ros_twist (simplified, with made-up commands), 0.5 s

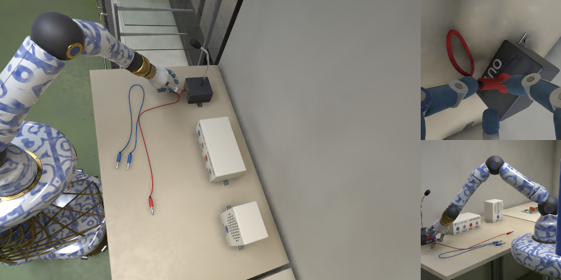R 675 190 64, 70 -13 -70, 69 -13 71, 33, tips 0 -23 146, 22 13 146, -22 12 147. Base. Camera 323 -380 903, 40 29 -87, 86 -44 25

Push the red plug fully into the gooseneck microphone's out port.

twist: {linear: {x: 0.020, y: -0.006, z: -0.003}, angular: {x: 0.00, y: 0.00, z: 0.00}}
gripper: {position: 0.033}
thumb: {thumb_x: 0.000, thumb_y: 0.000, thumb_z: 0.000}
index: {index_x: 0.000, index_y: 0.000, index_z: 0.000}
middle: {middle_x: 0.000, middle_y: 0.000, middle_z: 0.000}
cmd_vel: {linear: {x: 0.000, y: 0.000}, angular: {z: 0.000}}
